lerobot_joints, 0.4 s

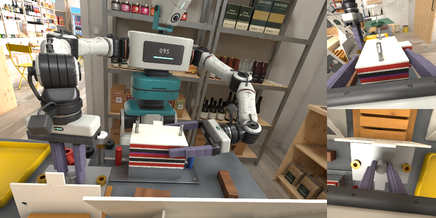R joints 92 32 -95 48 94 -87 -149, 617 -328 929, 0 0 -100, -26 -97 0, 29. L joints 77 18 -101 49 -2 67 -107, 547 -61 979, -18 -97 -17, -98 19 0, 128. Torso joints 370. Base. Camera 955 -231 1265, -87 29 -39, 26 96 12
{"right_j1.pos": 91.5, "right_j2.pos": 32.3, "right_j3.pos": -95.3, "right_j4.pos": 48.3, "right_j5.pos": 94.0, "right_j6.pos": -87.5, "right_j7.pos": -149.3, "right_grip.pos": 23, "left_j1.pos": 77.3, "left_j2.pos": 18.4, "left_j3.pos": -101.3, "left_j4.pos": 49.0, "left_j5.pos": -2.0, "left_j6.pos": 67.1, "left_j7.pos": -107.2, "left_grip.pos": 100, "t1.pos": 370.2, "forward.pos": 0.0, "left.pos": 0.0, "turn_left.pos": 0.0}

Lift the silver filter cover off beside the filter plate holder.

{"right_j1.pos": 91.3, "right_j2.pos": 32.6, "right_j3.pos": -95.1, "right_j4.pos": 48.7, "right_j5.pos": 93.9, "right_j6.pos": -87.3, "right_j7.pos": -148.7, "right_grip.pos": 0, "left_j1.pos": 77.1, "left_j2.pos": 18.2, "left_j3.pos": -101.2, "left_j4.pos": 49.4, "left_j5.pos": -2.2, "left_j6.pos": 66.2, "left_j7.pos": -107.2, "left_grip.pos": 100, "t1.pos": 370.3, "forward.pos": 0.0, "left.pos": 0.0, "turn_left.pos": 0.0}
